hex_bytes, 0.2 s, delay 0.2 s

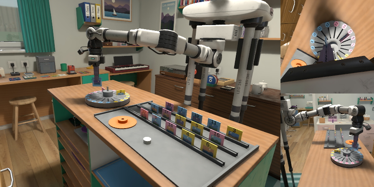R -228 200 939, 0 100 0, 2 0 100, 2. Base. Camera 336, 1 29 96, 100 -2 0

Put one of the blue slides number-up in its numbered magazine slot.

80E8058E9800800800FFF800800800
